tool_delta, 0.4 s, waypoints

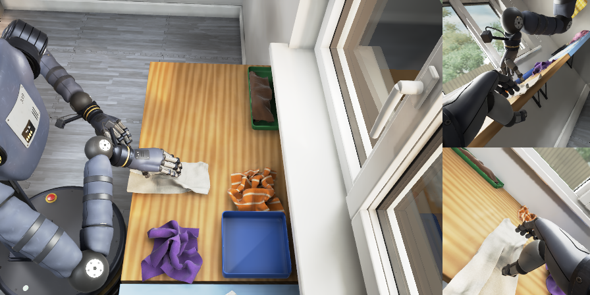R -126 1034 668, 28 96 5, 94 -29 17, 83, tips 15 0 125, 21 98 126, 4 98 125, -13 97 122, -27 96 107. L -276 1074 765, 54 64 -54, -46 77 45, 44, tips 15 -18 124, 21 -76 125, 4 -76 125, -13 -76 121, -27 -79 110. Base. Camera 1846, 4 80 59, 100 -5 0

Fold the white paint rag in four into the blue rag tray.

R490486492478509479489t500508500i500494501m500495500r500494500l500496501 L500500500500500500501t500500500i500500500m500501500r500500500l500501500 B500500500
